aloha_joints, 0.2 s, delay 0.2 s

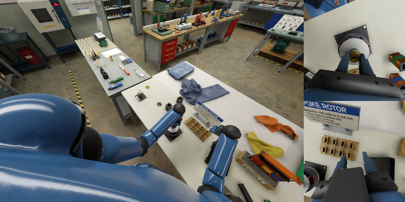R joints 8 5 111 0 -92 0, 535 -276 149, 40 -5 -91, -14 -99 0, 50. L joints -26 17 92 0 -109 -33, 489 17 115, 0 0 -100, 86 51 0, 32. Torso joints 792. Base. Camera 99 30 862, 57 25 -78, 40 -92 0
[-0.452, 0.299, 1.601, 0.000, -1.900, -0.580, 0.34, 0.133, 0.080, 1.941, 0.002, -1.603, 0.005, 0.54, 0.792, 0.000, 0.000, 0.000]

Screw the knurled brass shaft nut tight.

[-0.452, 0.300, 1.598, 0.000, -1.899, -1.519, 0.00, 0.133, 0.081, 1.940, 0.002, -1.603, 0.004, 0.54, 0.792, 0.000, 0.000, 0.000]
